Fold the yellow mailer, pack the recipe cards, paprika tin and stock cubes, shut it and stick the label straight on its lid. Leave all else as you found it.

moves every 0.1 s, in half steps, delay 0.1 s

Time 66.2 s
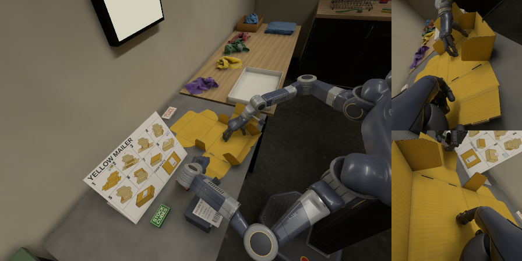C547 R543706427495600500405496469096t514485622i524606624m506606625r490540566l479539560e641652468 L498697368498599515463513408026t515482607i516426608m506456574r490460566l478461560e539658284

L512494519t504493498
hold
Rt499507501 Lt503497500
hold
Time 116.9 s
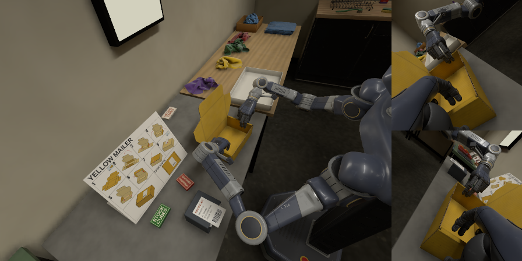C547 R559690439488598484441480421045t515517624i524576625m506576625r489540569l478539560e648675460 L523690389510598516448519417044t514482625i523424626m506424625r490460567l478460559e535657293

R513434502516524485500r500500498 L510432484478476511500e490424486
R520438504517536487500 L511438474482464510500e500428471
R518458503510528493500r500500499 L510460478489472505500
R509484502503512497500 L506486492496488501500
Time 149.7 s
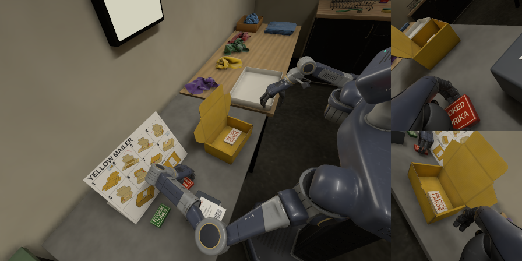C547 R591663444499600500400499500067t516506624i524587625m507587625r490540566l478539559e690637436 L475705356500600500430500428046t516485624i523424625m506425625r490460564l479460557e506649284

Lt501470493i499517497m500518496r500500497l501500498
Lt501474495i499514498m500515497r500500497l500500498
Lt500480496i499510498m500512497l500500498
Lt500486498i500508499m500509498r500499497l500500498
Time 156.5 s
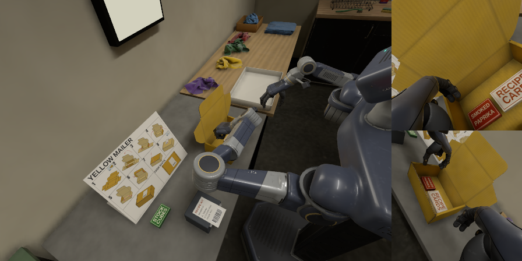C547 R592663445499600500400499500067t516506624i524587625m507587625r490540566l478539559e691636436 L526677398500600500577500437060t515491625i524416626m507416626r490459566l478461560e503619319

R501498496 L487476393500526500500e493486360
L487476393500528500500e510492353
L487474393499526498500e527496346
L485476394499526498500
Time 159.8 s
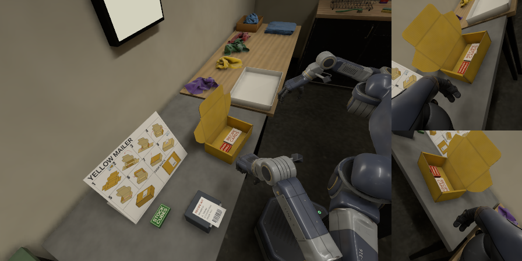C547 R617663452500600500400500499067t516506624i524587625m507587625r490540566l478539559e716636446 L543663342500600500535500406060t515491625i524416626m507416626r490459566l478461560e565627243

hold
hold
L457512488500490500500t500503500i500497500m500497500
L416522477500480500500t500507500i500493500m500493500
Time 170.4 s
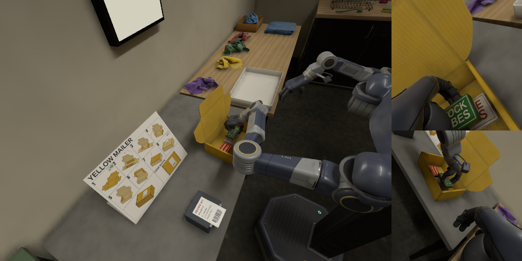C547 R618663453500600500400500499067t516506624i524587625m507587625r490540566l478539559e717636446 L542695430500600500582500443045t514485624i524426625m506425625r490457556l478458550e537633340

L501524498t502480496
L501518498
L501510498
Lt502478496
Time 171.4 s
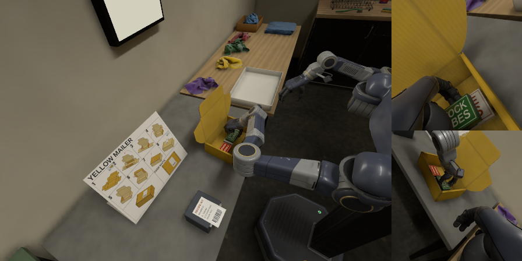C547 R618663453500600500400500499067t516506624i524587625m507587625r490540566l478539559e717636446 L542700429500600500582500443045t515485624i524426625m506426625r490457556l478458550e537637340

L495500483 B502491500
L493500477 B502490500
L492498473t501480497m500510498 B503488500
L489496470e488492472 B503487499
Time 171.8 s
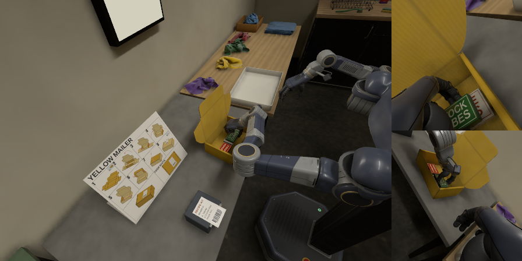C547 R620663457500600500400500499067t516506624i524587625m507587625r490540566l478539559e718636450 L542701429500600500582500443045t515485624i524426625m506426625r490457556l478458550e537637340

L489498470 B503486499
L489498470 B504485500
L488498468t501481497i499509498m500509497 B504485500
L488500468t501482497 B503485500
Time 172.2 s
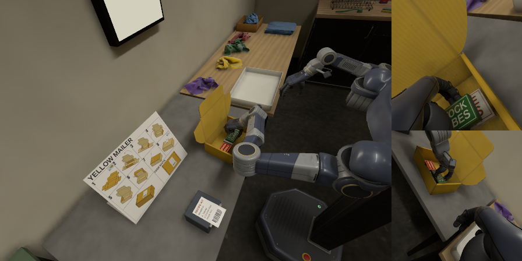C547 R622663463500600500400500499067t516506624i524587625m507587625r490540566l478539559e721636456 L541700429500600500582500443045t515485624i524426625m507426626r490457556l478458550e537636340

L491500469 B503486500
L491498469i499509499 B503486500
L490498474t502479497e495496476 B503488500
L491498478t502479496m499510497e496494480 B503489500
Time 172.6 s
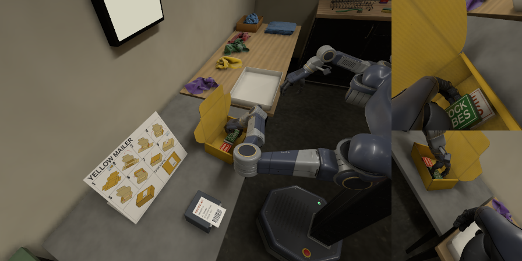C547 R625663469500600500400500499067t516506624i524587625m507587625r490540566l478539559e723636462 L541700429500600500582500443045t515485624i524426625m507426626r490457556l478458550e537636340

L494498481t502480496e495492485 B502491500
L495500483t501481497m499509497 B502493500
L498498486t501482497 B501495500
hold
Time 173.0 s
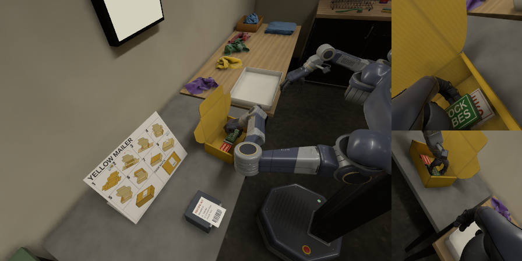C547 R626663473500600500400500499067t516506624i524587625m507587625r490540566l478539559e725636466 L541700429500600500582500443045t516485624i524425626m506425625r490457556l478458550e538635340

L499498496m500509498
hold
hold
hold
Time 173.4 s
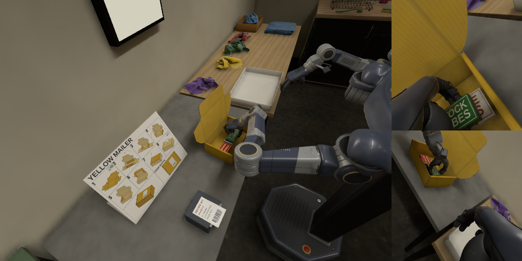C547 R626663473500600500400500499067t516506624i524587625m507587625r490540566l478539559e725636466 L541700429500600500582500443045t516485624i524425626m507425626r490457556l478458550e538635340

hold
hold
hold
R455506490487516504500t499493500i500508500m500508500 Lt500490499i500505499m500505499
R407514484476530509500t499492500i500509500m500509500 Lt500499500i500501500m500501500
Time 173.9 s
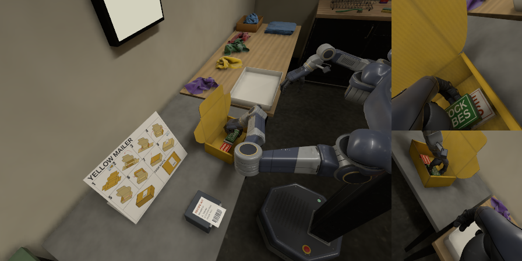C547 R625663473499600499400499501067t515505624i524587625m507587625r490540566l478539559e723636468 L541700429500600500582500443045t516485624i524425626m507425626r490457556l478458550e538635340

R390518481472534511500t500493500 Lt500501500i500499500m500499500
R390516481470536511500e428498553 Lt500502500i500497500m500497500
R392516480470538511500 Lt500503500i500496500m500496500
R394516480470538511500 Lt500506500i500492500m500492500r500501502l500501501
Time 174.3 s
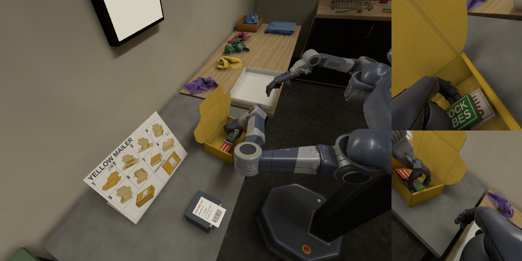C547 R604667469491598480403496524084t515497624i524596625m507596625r490540566l478539559e710636478 L541701429500600500582500443049t516488624i524424626m507424626r490457556l478458550e538635340

R394516480471536513500 Lt500513500i500485500m500485500r500501504l500501503
R394516480472536512500 Lt500514500i500483500m500483500r500501503l501502506
R394518480471538513500e410522521 Lt499509499m500488499r500501506
R400518480472536511500e410528513 Lt499504500r500500504
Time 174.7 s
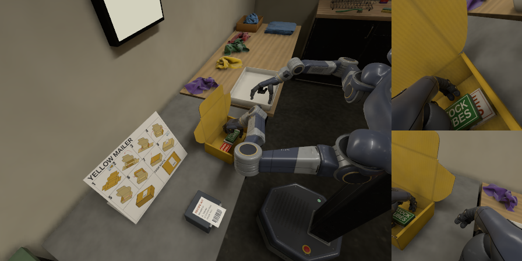C547 R580670465476590463413497550084t515497624i524596625m507596625r490540566l478539559e692640485 L541700429500600500582500443076t516499625i524408626m507409626r490458559l478460554e538635340

R439510485483522507500e443522505 L501500496i500499500r500500504l500500502
R479502494 L498500492500502500500l500500502
L490500480502506499500r500500502
L481502466502510499500l500500502
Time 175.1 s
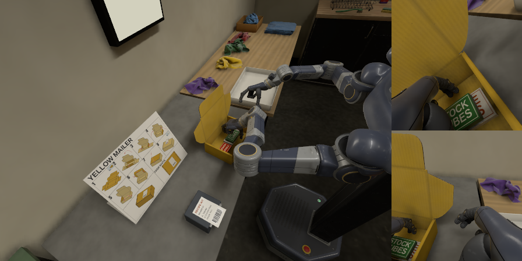C547 R565673462465583457423500564084t515497624i524596625m507596625r490540566l478539559e680643487 L541700429500600500582500443085t515503625i524403626m507403625r490459564l478461558e538635339

L474504456502514499500r500501501
L469504453501514498500e497494434
L471504452503514497500r500501501e501494433
L472502454504514499500e504494436
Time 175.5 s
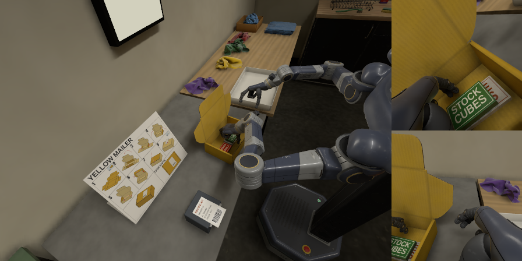C547 R566673462464583457423500564084t515497624i524596625m507596625r490540566l478539559e680644487 L535701420501600501576500436085t515503625i524403626m507403625r490459565l478461559e537635327

L475504459502514499500
R501498498 L477508465500512500500
L487514479
L495520491500502500500
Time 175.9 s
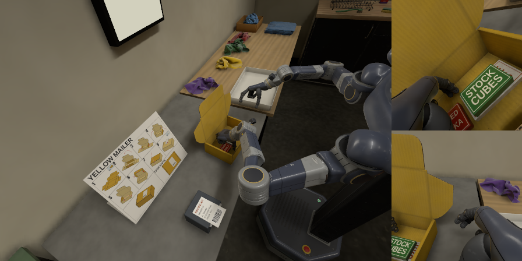C547 R566672462464583457423500564084t515497624i524596625m507596625r490540566l478539559e680644487 L529703411502600502569500428085t515503625i524403626m507403625r490460566l478461560e538634314

L499524498
L501524498
L503524497t501497501m500501501
Lt501492501i499503500m500503501r500500498l501500498
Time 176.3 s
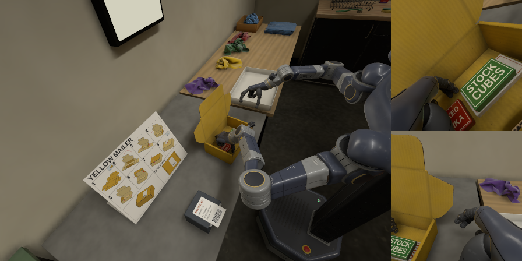C547 R566672462464583457423500564084t515497624i524596625m507596625r490540566l478539559e680643487 L529705411501600503569502427085t514504624i524403626m507405624r490460566l478461560e539636313

Lt501489501i499504500m500504501r500500497
L503524495499500498500l501500497
Lr500500497
Lt501491501m500502501r500500497l500500498
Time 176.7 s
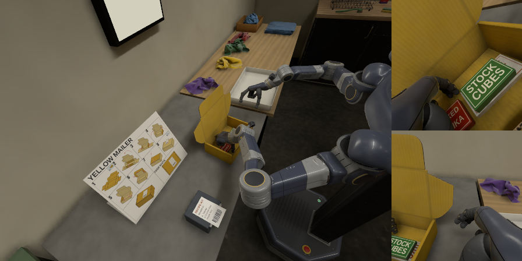C547 R566672462464583457423500564084t515497624i524596625m507596625r490540566l478539559e680644487 L529705411501600503568501427083t514504624i523407626m506405624r491460564l479461557e538636314

Lt501493501i500499500m500501501l500500498
R496498501 Lt501494501r499499498l500499498
Lt501495501m500500502l500499499
Lt501496501i501498500r500499501l500500501
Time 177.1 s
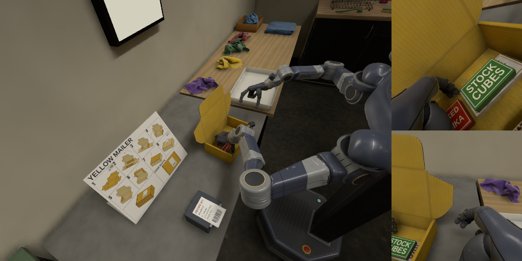C547 R566672462464583457423500564084t515497624i524596625m507596625r490540566l478539559e680644487 L529705411501600503568501427084t514504624i523407626m506405624r490460560l479460555e539636314

R498500499
L505524494r500500502l500501502
Lt501496501m500499501r500500502
R479502506496502501500 Ll500500502
R443506519490506501500 Lr500500502
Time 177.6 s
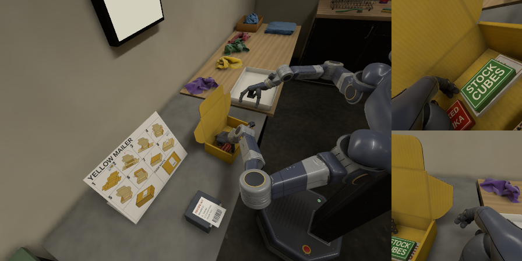C547 R565672462464583457423500564084t515497624i524596625m507596625r490540566l478539559e679644487 L529705411501600503568502427085t514505624i524405626m506405624r490459563l478461557e539636314

R426508524485500500500e440504501
R432506518487486500500 Lt501496500
R450502509490472503500
R470502497491460505500 Lr500500499
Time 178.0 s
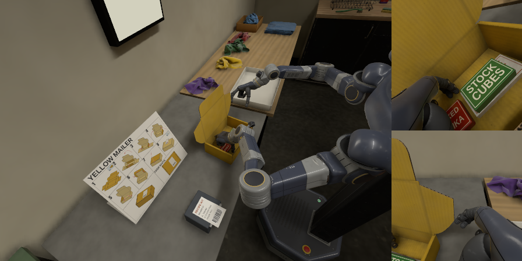C547 R551674466467578447419506559084t515497624i524596625m507596625r490540566l478539559e668645487 L529705411501600503568501427085t514505624i524405626m506405624r490459564l478460558e538636314

R490502488495460510500 Lt501496501
R508502479500472515500
R522506468510492518500
R532508455520510519500e556510500 Lr500500501
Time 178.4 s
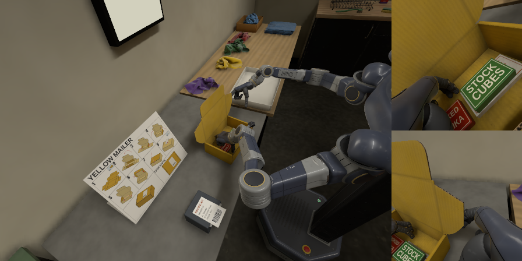C547 R550674463474575439408500538084t515497624i524597625m507596625r490540566l478539559e664651485 L529705411501600503568501427085t514505624i524405626m506405624r490459563l478460558e539636314

R531506445526520517500e554488507 Lt501497501
R520506442528520517500e530496502
R509508439527518515500i501496501e503530489
R496508439528518517500i502495501e482564474
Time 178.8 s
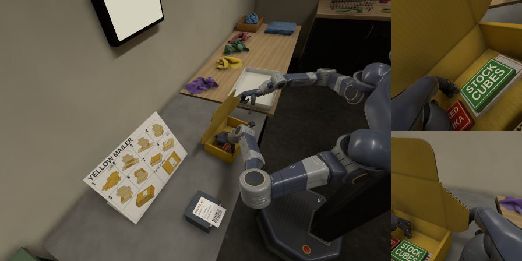C547 R555676452455581462416477549086t515497624i522600625m507596625r490540566l478539559e674655484 L529705411501600503568501427085t514505624i524405626m506406624r490459564l478460558e539636314

R485510438530518518500i502494501e463582461 Ll501500501
R471508440531514520500i503493501e449578455
R456510444530508518500i504493501
R447512455528504517500i504494501 Lr500500501
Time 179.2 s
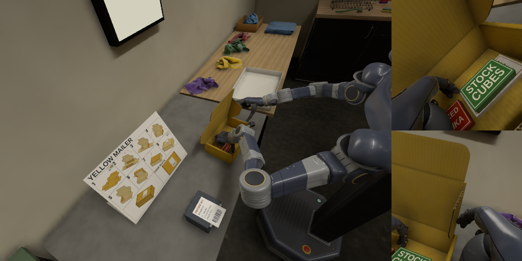C547 R551678444442580484426457553084t515497624i520597625m506596625r490540566l478539559e668668477 L529705411501600503569501427085t514505624i524405626m506406624r490459564l479461559e538636314

R443514476525504515500i504497501
R447512491521504515500i503501501
R455510503516502512500e473512481
R466508510509502508500i502504500e479500494 Lt501497500
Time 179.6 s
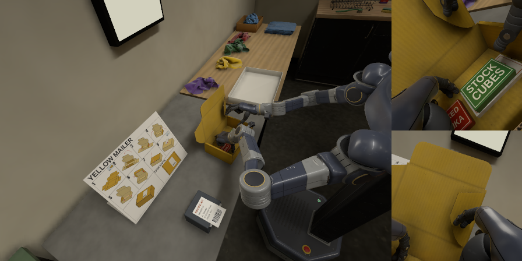C547 R540680440433575499433441546082t515497624i525592626m506596625r490540566l478539559e657677469 L529705411501600503568501427085t514505624i524405626m506405624r490459565l479461559e538636314

R472506512i500503499e483496499
R480504510i498503499 Lr500500499
Rm500503500
Rm500504500
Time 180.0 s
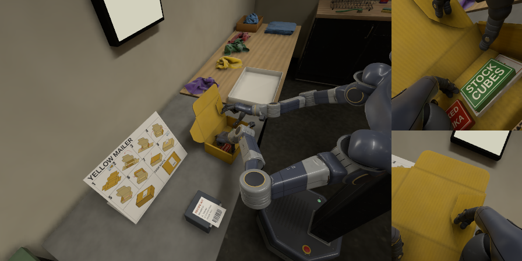C547 R535681442431573502436438545083t515497624i524596626m506593625r490540566l478539559e654676469 L529705411501600503568501427085t514505624i524405626m506405624r490459564l479461559e539636314

Rm500505500
Rm501506500
R517498493496498495500 L503518495
R549492481491498490500m501507501 L503512495
R572486483484496488500m500506500e543490518 L503498495e499492498
R584482494480496483500m500501500 L503482495r500500501e498478501
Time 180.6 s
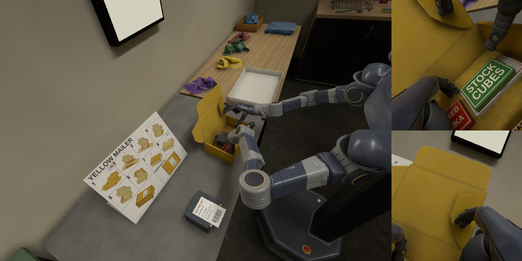C547 R541680439434575497433443547085t515497624i524596626m507599626r490540566l478539559e659676470 L529705411501600503568501427084t515504624i524405626m507404624r490459564l479461559e538635313

R577482493482496482500m500497500 L503456497499500498500
R565486480486494481500 L503428497501502498500t500501500i500499499m500499500r500500502l500500501
R532492467494490473500 L503416489505504494500t500501500
R490498459504486463500 L499410482506506492500i500499500
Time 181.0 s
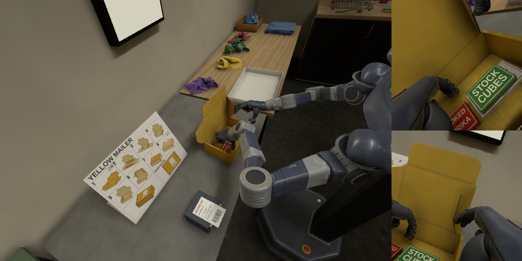C547 R555677437443581487426456551085t515497624i524596626m507598625r490540566l478539559e665672474 L529696410503600503568500427083t515502624i524405626m506404625r490459565l479461559e538630312

R458506456510486457500e379416520 L489420464511502488500e519464444
R446512460513486454500m500499500e371414501 L474438443516494485500e526484421
R442522467513490454500e380428477 L462452424521488481500e541510406
R439536479516496456500e392444461 L455462413524482476500e550528403
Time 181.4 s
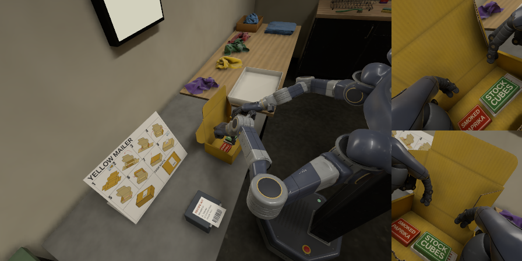C547 R549679429471595487411479541084t515497624i524596626m507596626r490540566l478539559e643656478 L526679403511599511568501427084t515503624i524403626m506404625r490459566l479461560e543623299

R451554490515500466500e420472457 L448472409526480475500e555540412
R470570497509502481500e456504465 L444480410525478478500
R486576502503502491500e485522479 L440488418525474478500
R499572504 L434500426527472479500
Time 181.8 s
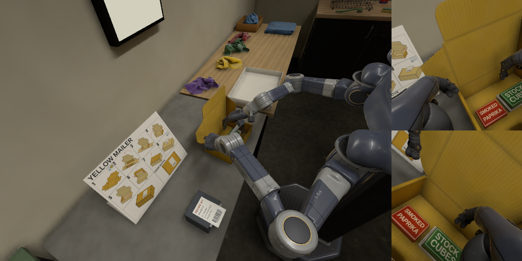C547 R539690426497600496408499539084t515497624i524596626m507596626r490540566l478539559e625649470 L515672384524592532578501438084t515503624i524404626m506404625r490459566l479461560e555630279

R503560503 L448506447521478485500
R502546501 L479504477
R502534499 L499500496502498499500
R504528501
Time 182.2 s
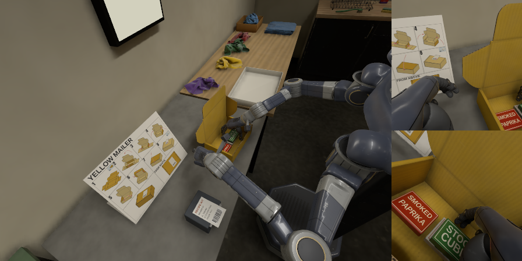C547 R539704426499600497408500539084t515497624i524596626m507596626r490540566l478539559e626656468 L504673373528583549587500450084t515503624i524404626m506404625r490459566l479461560e561640274

R504524501
Rm500502501
hold
Rt500501500
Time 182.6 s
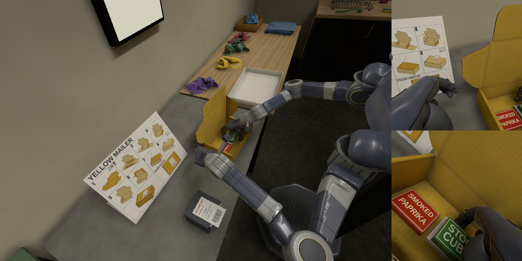C547 R538705426497600497408498539084t515497624i524596626m506595625r490540566l478539559e627657467 L505672373527583549587501450084t515503624i524404626m506404625r490459566l479461560e561640273

Rm500503501
Rm500504501
R506522500499500496500 L501500504
Rt500502501m500505502 L500500506
hold
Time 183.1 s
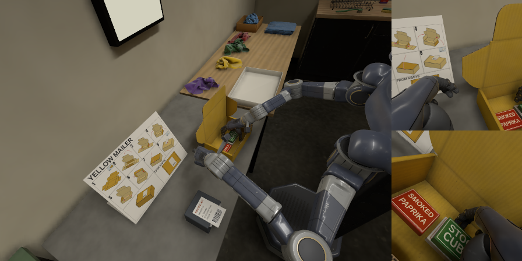C547 R538705426497600497408499539084t515496624i524596626m506595624r490540566l478539559e626657467 L505673374527583549587501450084t515503624i524404626m506404625r490459566l479461560e561640274

hold
Rt500502500m500506502
hold
Rt500503500 L498500507499500498500
Rm500507501 L476504532504494493500
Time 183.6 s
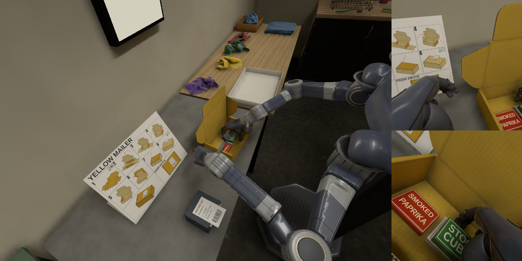C547 R538705426497600498408498539084t515497624i524596626m506595625r490540566l478539559e626657467 L505673374527583549587501450084t515503624i524404626m506404625r490459566l479461560e561640274

L457506557507492488500e454498549
Rm500507501 L459506558505506488500
L472504546503524491500
L489502533507538494500
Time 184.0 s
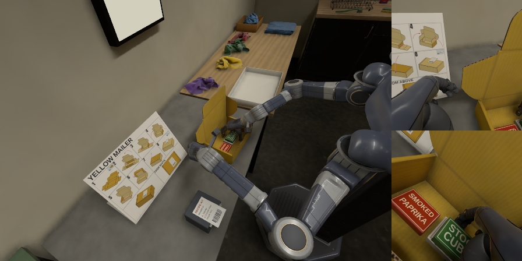C547 R538705426497600498408498539084t515497624i524596626m506595625r490540566l478539559e626657467 L497674384535578551585495448084t515503624i524404626m506404625r490459566l479461560e551642287

Rm501508501 L503502522509542495500
L518504505511532503500
L533506492514516511500
Rm501509501 L548508486511496522500e547532442
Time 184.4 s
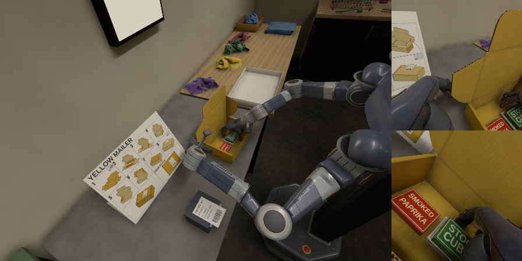C547 R538705426497600498408498539084t515497624i524596626m506595625r490540566l478539559e627657467 L499674388549575545570497429084t515503624i524403626m506404625r490459566l479461560e548647293

L560510490509480531500i500501500e565528424
Rt501503501 L566510503507474536500i500502500e566518428
Rm501509501 L565512516505474538500e554504444
Rm501510501 L556510527504480534500i501505501e536502466
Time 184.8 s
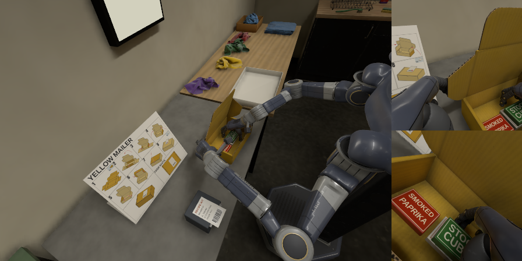C547 R539705426497600498408498539084t515497624i524596626m506595625r490540566l478539559e626657467 L510677386522581555577521440086t515503624i522400624m506403625r490459566l479461560e563652276

L550508535505488530500i502506501e525528493
L540508544505490530500i503506501e529580520
L531510553505492532500e535614548
Rt501502500 L518510561505494532500i504504501e532610564
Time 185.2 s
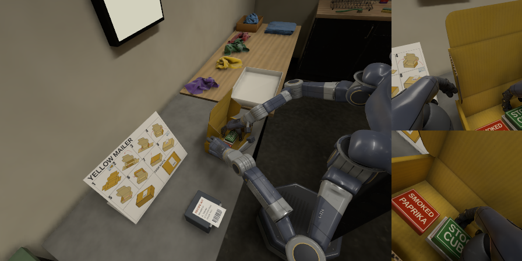C547 R539705426497600498408498539083t515498625i524596626m506596625r490540566l478539559e626657467 L518679393496580559576541450084t515503624i522404625m506403625r490459566l479461560e570667280

Rm501510501 L504510561507494529500e526588565
L491512555506496525500
Rm500510500 L482512545504496520500i502498500
L479508535504498513500i501497500
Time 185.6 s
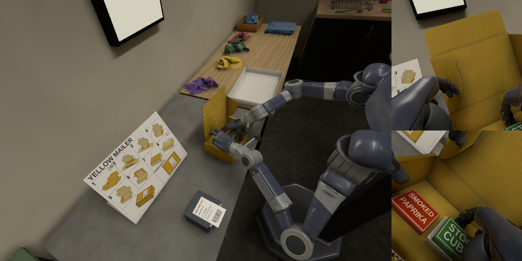C547 R539705426497600498408498539083t515498624i524596626m507596625r490540566l478539559e626657467 L519680403479575562568557454082t515503624i525408626m506403625r490459566l479461560e574680290

L478506525i501496499
Rt501501500m500510500 L482504516i500496499
L490502509i499497499
L495502504i498499500
